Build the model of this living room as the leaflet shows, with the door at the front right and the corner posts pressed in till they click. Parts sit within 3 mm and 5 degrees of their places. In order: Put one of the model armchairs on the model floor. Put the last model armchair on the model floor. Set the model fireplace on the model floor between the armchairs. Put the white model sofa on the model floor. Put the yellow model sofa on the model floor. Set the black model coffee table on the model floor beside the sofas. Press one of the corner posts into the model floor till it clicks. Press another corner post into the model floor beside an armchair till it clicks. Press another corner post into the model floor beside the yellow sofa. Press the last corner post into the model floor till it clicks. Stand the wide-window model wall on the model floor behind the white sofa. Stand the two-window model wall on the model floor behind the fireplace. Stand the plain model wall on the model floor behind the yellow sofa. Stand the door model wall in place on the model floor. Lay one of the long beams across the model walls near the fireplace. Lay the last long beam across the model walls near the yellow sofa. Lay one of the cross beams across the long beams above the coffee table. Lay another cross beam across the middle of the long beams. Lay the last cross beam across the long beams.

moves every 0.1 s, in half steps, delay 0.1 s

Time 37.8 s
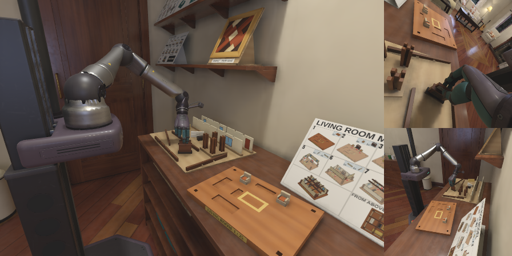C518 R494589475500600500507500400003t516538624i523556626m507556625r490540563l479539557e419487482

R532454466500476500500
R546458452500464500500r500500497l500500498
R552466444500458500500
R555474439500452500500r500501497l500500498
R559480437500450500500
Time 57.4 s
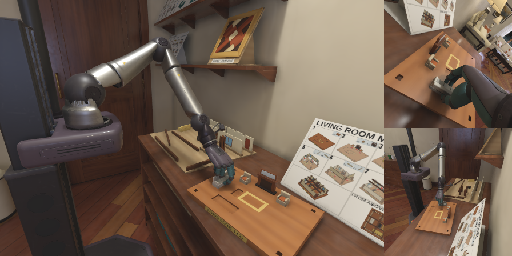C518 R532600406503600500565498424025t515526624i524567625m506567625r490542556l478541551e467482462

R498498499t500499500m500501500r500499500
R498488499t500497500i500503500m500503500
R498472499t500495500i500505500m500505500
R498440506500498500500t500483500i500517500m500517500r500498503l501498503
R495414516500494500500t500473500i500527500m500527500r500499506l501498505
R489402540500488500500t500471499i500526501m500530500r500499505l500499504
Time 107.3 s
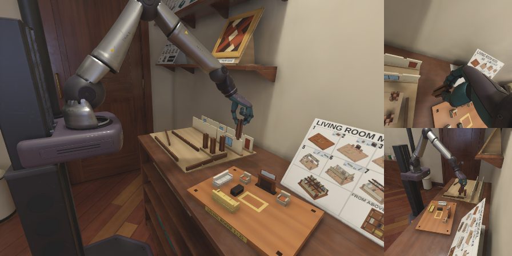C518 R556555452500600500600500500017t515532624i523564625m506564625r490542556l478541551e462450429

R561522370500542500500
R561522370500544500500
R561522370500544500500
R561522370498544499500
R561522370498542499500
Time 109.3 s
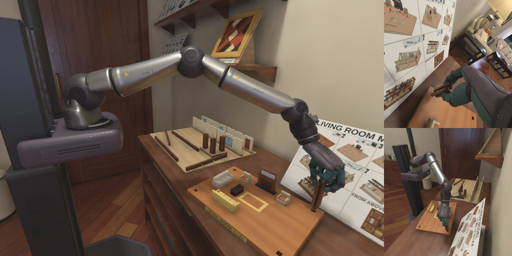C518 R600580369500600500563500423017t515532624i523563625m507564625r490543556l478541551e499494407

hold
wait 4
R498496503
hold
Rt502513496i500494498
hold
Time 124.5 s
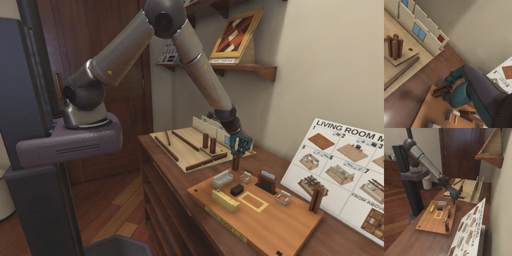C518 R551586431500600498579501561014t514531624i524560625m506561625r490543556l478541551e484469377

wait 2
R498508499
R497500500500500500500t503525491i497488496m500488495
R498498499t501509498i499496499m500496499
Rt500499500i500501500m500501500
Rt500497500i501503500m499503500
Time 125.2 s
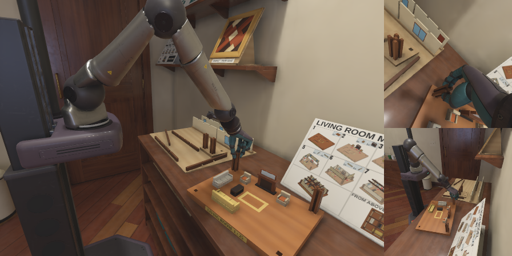C518 R550586431500600498579501561015t514529624i524559626m506560625r490543556l478541551e483469377

R497498500t500496500i500505500m500505500
R497486500t501494500i500511500m500509500r500499504l501499504
R497470500i499509500r500499503l500499503
R495446503500502500500t501498500i499505500r500498507l501498506
R491430511t500501500r500499504l500499503
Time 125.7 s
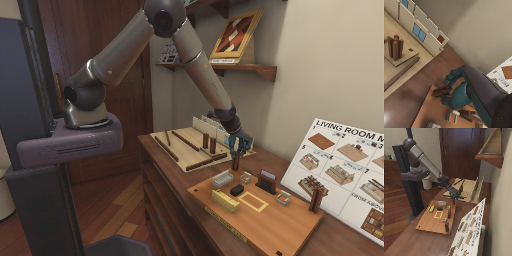C518 R550586431500600498579501561029t514523624i524568626m506568625r490542558l478541553e483468376

R484432530500504500500m501500500
R472448552500506500500t500501500r500500502l500500502
R459472582500508500500l501499502
R448488602502512501500r500500502l501499502
R441496617503514500500r500500502l501500502
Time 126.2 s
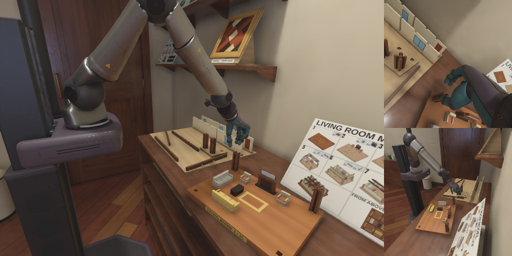C518 R547574437500600498581501558032t515523624i523570626m507570625r490541564l478539558e477458384

R438498621503514500500
R439496620501514498500
R442498612501514498500
R449502597501512498500
R461506579501510498500
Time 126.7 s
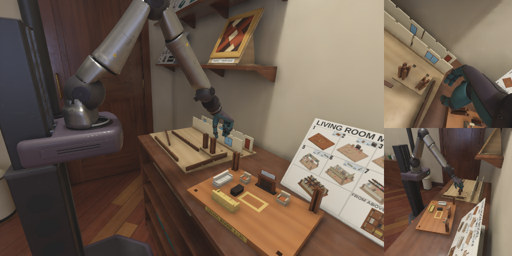C518 R535574460499600499586501551032t515523624i523570626m507570625r490541566l479539560e469451418

R475510551
R486514527
R493514509
R496510502
hold
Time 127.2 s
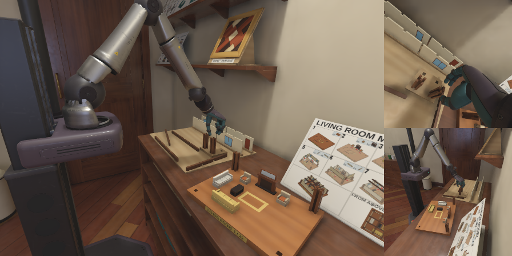C518 R530576471500600499588500547032t515523624i523570626m507570625r490541566l479539560e462452434

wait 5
R500498497
hold
hold
R500510497
R500520497503498500500
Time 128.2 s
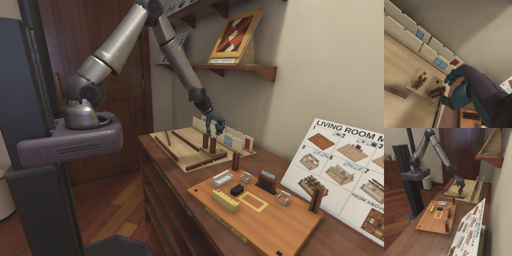C518 R530577471500600499588500547032t515523624i523570626m507570625r490541566l479539560e462452434

R500536497
R500542497t500505500i500494500m500496500
R498540496
R498532499i500494500m500496500
Rt500504500i500494500m500496500
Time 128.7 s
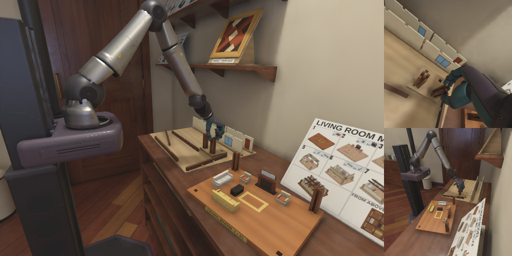C518 R530584471500600500588500548024t515527624i523565626m507567625r490541566l479539560e465456437

Rt500504500i500494500m500496500
Rt500504500i500494499m500495500
Rt500499500i500499499m500495500
Rt501503499i500497499m500499500
Rt501510498i499495499m499499499r500500499l500500498
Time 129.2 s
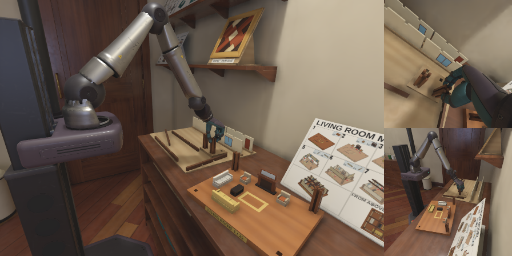C518 R530586471500600501588500548019t515527625i524561625m507562626r490541566l479539560e466458438

R497490498t502516496i499492498m499497498r500500497l500500497
R497478498t501516495m499495497l501500497
R498466496i498490497m500493497r500500497l501501497
R498464493r500500497
R495470478500498500500t502515496l500500498
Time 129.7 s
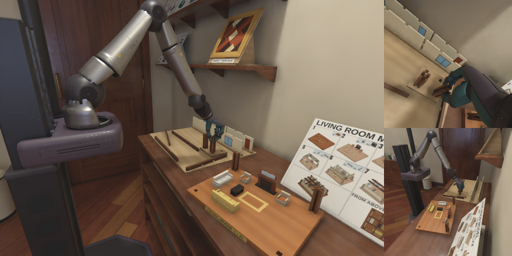C518 R530583471500600501588500548016t514530624i524561626m506562625r490541562l479540556e465456437

R487478459r500500497l500500498
R477482429500496500500
R470482402500494500500r500501497l500501498
R463482382500492500500e499466405
R459482374500490500500e496466392
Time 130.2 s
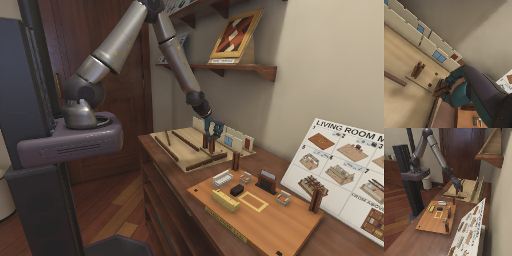C518 R527579460500600500587500550016t514530624i524560626m506562625r491541558l479540553e464451428

R456480369500490500500r499501498l500501499e491468386
R456480369502490501500e484470378
R455480366502490501500
R455480366502490501500
R455480366500490500500
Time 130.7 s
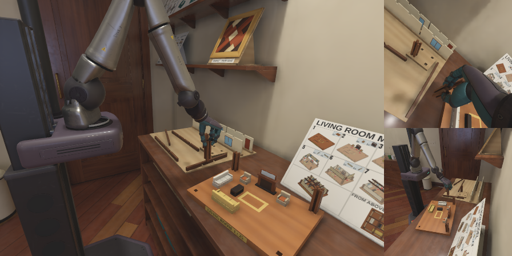C518 R519575434500600501583499555016t514530624i524560626m506562625r490542556l478541552e462444406

R455480366500490500500
R457482367499490502500
R456484369499490502500
R456496374499490502500
R458514385499492502500
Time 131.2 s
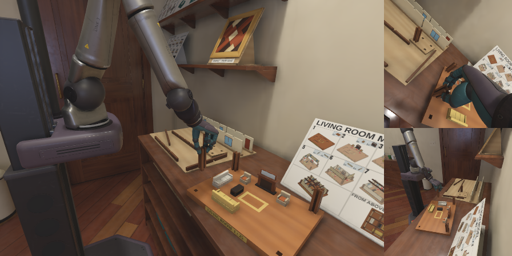C518 R512571410500600501580499560016t514530624i524560626m506562625r490542556l478541552e454441387

R468534414
R479548443500496500500
R488546470
R494536488500498500500
R498522496
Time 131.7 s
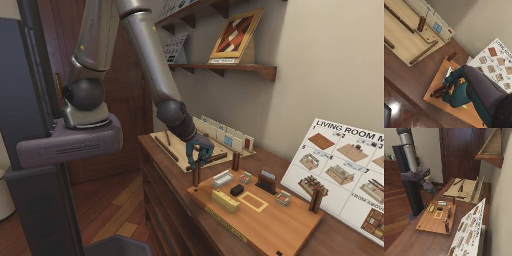C518 R506578394500600501577500563016t514530624i524560626m507562625r490542556l478541552e456444379

R498512499
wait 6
R499498502
hold
hold
hold
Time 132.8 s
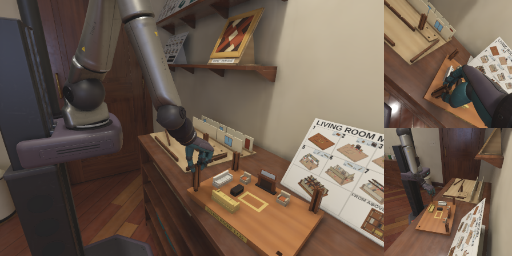C518 R506580393500600500577500564016t514530624i524560626m507562625r490542556l478541552e458446378

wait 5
R499500502506508499500
R499502502508516499500
R499506502
R500510500
R498512499
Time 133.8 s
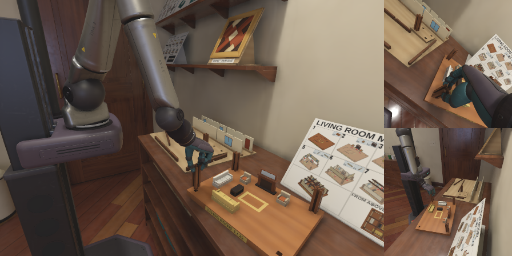C518 R506580394500600504581498559016t514530624i524560626m507562625r490542556l478541552e459446377

R498514499
R498514499
R500512500
R499508502t504515496m499495498r500501500l500501499
hold
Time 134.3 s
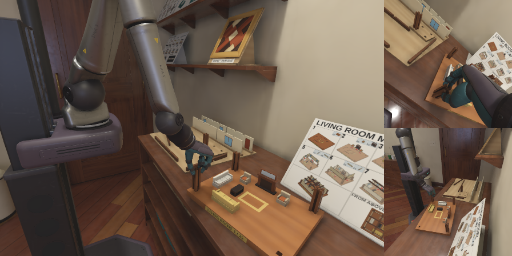C518 R506583394500600504581497558016t514530624i524560626m506562625r490542556l478541551e461448375

R497502500
hold
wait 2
R498502499t502519494i498488496m500493498
R498506499t503529489i497483494m500489496l501499501
R498512499500502500500t504534486i497481492m500486494
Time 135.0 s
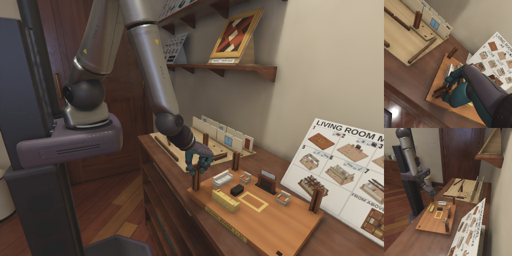C518 R506584394500600504581497558016t515530624i524560626m506562625r490543556l478542551e462449375

R498514499t504534485
R500514500
R497516500l500500499
R497520500
R498522499
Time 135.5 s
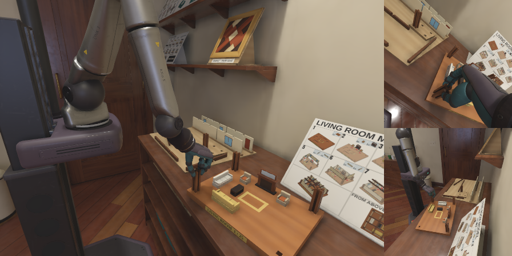C518 R507585394501600504582497557014t515531624i524560626m507561625r490543556l478541551e463450374

hold
hold
hold
hold
R498508499
R498500499500502500500t503525491i497486495m498489495
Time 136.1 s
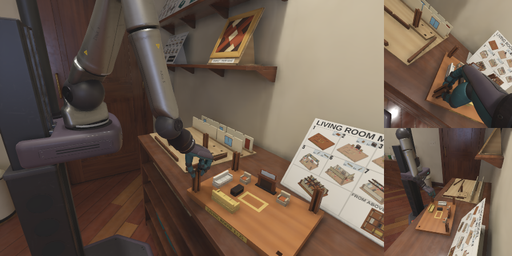C518 R506586394501600504582497557014t514531624i524559626m507561624r490543556l478541551e464451374

R498498499t501509498i499495499m499496499
R498498499t500499500i500501500m500501500
Rt500497500i500503500m501503500
R498498499t500496500i500505500m501505500
R500486500t501493500i500511499m500509500r500499502l500499503
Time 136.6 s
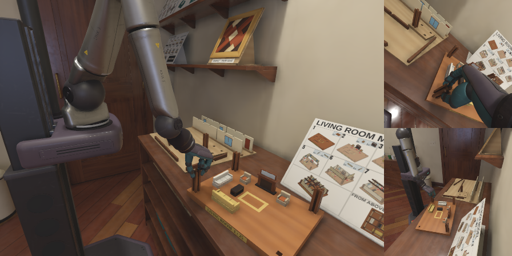C518 R506586394501600504582497557019t514528624i524561626m507563625r490543556l478541551e464450374

R499470502i500508499m499506500r500498506
R499446507t501498500i500505500r500499504l501498506
R500428516l501499503
R505432539r500500502
R511450564500502500500i500499500l500500502
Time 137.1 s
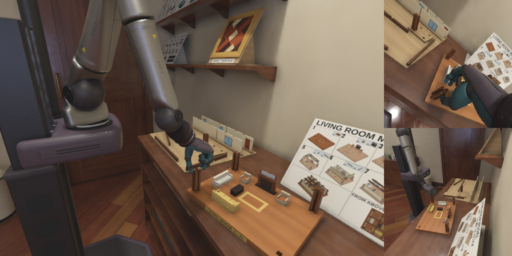C518 R507579395501600504582497556033t515523624i524571626m506571625r490541561l479539556e458445377

R514474595500504500500r500500502
R520490617r500500502
R520496633497504500500r500500502l500500502
R521500641497504500500r500500502
R520500643497506500500
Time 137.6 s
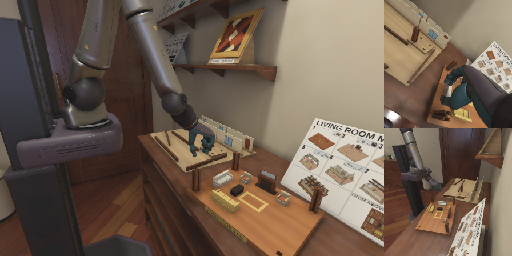C518 R509573410501600504583497555032t515523624i524570626m506571625r490541564l478539558e455441387

R520502643499506502500r500499501l501500501
R520502643499506502500r500499501
R523500643500506500500
R522500644498506499500
R522500644498506499500
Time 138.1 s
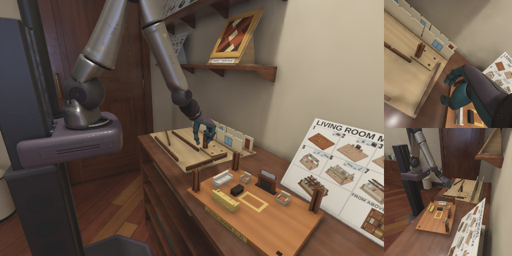C518 R514574440500600502586499552032t515523624i524570626m506571625r490540566l479539560e459442408

R522500644498506499500
R520500643
R521500639498504499500
R519500632498504499500
R517504615500504500500
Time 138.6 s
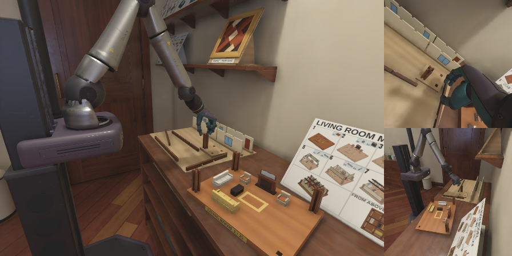C518 R519574469500600501587499549032t515523624i524570626m506571625r490540566l479539560e456447431

R514508592500504500500
R509512560
R504516531
R501514511
hold
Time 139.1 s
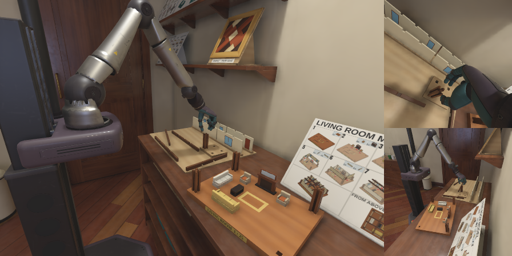C518 R522576486500600500589500547032t515523624i524570626m506571625r490540566l479539560e453453446

hold
hold
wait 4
R499498494
hold
hold
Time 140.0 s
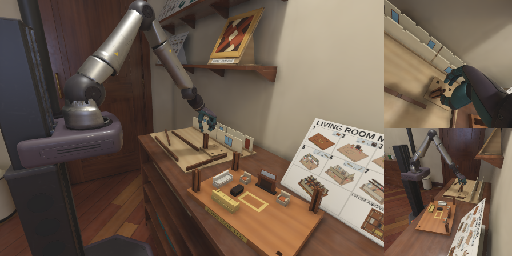C518 R522577487500600500589500547032t515523624i524570626m506571625r490540566l479539560e453454447

hold
hold
R500510497
R500520497
R500534497499498502500
R500540497t500505500i500494500m500496500
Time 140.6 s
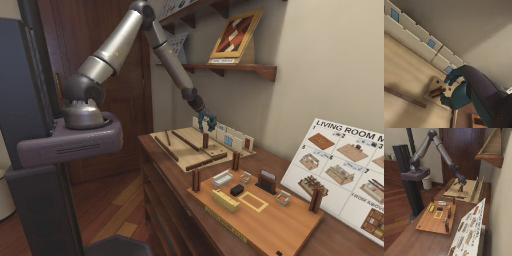C518 R522579486500600500589500547032t515523624i524570626m506571625r490540566l479539560e454455447

R500540497
R500532497i500494500m500496500
Rt500504500i500494499m500496500
Rt500504500i500494499m500496500
Rt500501500i500497500m500496500
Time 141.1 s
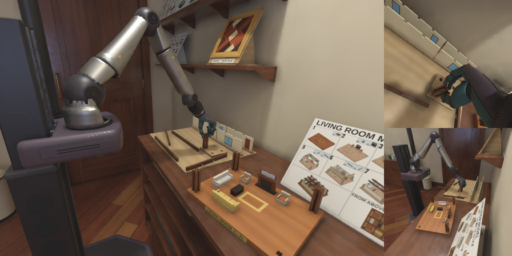C518 R522586486499600500588501547021t515528624i524563626m506566625r490540566l479539560e457459450

Rt500499500i499500500m500496500
Rt500503499i499499500m499500500
R498498496t501510498i499496499m500499499r500500499l500500499
R498486496t501515496i499494498m500497498r500500497l500500497
R500468497t501515496i499492498m500494498l501500497
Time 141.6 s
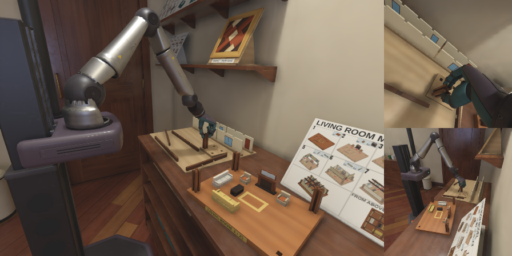C518 R522586486499600500588501547019t515529624i523562626m506563625r490540566l479539560e457459450

R500438497i499491497r500500497
R500410497m500493497r500500497l501501497
R498388496
R499374494t502514496r500500497l500500498
R501368493i499493498m499494498r500501497l500500498
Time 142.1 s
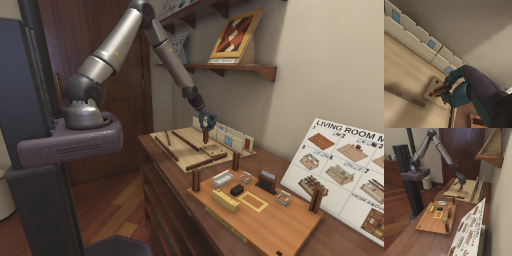C518 R522576486500600500588501547016t515530624i524561625m507563625r490540561l479540555e452452444

R501366488
R502366481
R503366474r500501498l500501498
R505370458500498500500
R510382439
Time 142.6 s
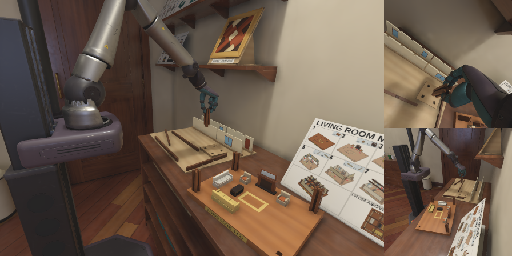C518 R522548484500600500588500547017t515530624i524561626m506563625r490541558l479540553e442440430

R513420409500496500500r499501499l500501499
R519462382500496500500
R521498364500496500500
R522516355500494500500
R522524352
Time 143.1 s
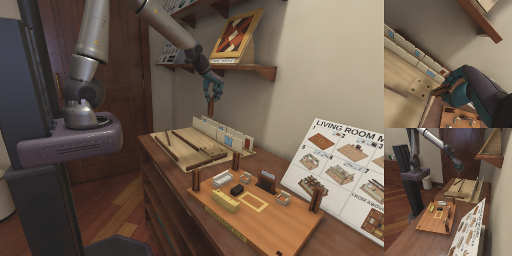C518 R525534467500600500587500549017t515530624i524561626m506563625r490542556l478542551e438435414

R522526349500494500500
R522526349
R525524349500494500500
R523526348500494500500
R523526348500494500500
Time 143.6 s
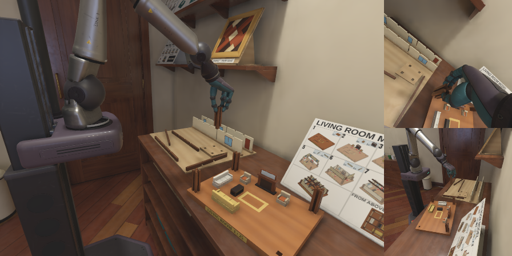C518 R530539441499600500586501552017t515530624i524561626m506563625r490542556l478542551e441435400

R523526348
R522524349500494500500
R522526349
R522526349501494498500e526528416
R522526349500494497500i498492497e526532416
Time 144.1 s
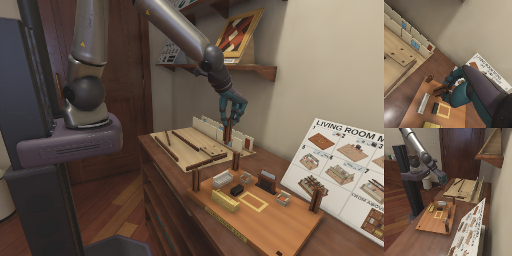C518 R535544409499600500583501555017t515530624i524561626m506563625r490542556l478542551e446438386

R523526350
R522526352500494500500
R522526352
R521526351500494500500
R521526351
